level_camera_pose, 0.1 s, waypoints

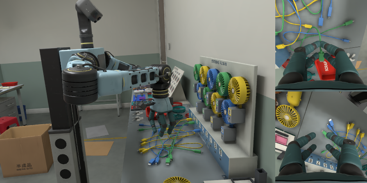R 72 326 757, 0 100 0, -47 0 88, 25, tips 19 -21 131, 19 21 131, -19 21 131, -19 -21 131. L 105 379 1190, -1 100 0, -98 -1 18, 0, tips 18 2 131, 19 -7 131, -19 -12 131, -19 14 130. Base. Camera 1288, -1 22 98, 100 7 0
R518581439500600500453500588025t500500500i500500500m500500500r500500500 L526595548499600500402499518000t500500500i500500500m500500500r500500500 B500500500

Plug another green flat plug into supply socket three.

R518581439500600500453500588026 L540598538499600501463499593000t500468474i500546456m500545461r500456464 B500501500
